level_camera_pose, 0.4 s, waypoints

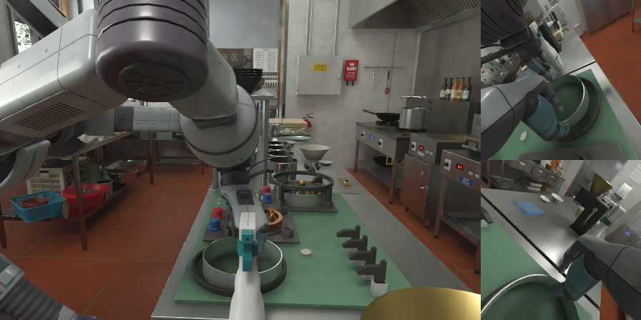R 26 378 657, 0 100 -2, 21 -2 -98, 12, tips 21 34 153, 24 78 154, 8 54 93. L -11 379 844, 0 100 -2, -22 2 98, 13, tips 22 -33 153, 24 -78 155, 8 -55 93. Camera 466, 0 22 97, 100 -1 0
R506595414500600498521498402012t500500500i500500500m500500500 L497595461500600498478502598013t500500500i500500500m500500500

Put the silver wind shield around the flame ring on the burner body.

R507596414500600498521498402007t500505500i500497500m500501500 L497596461500600498478502598007t499494500i500503500m501500500
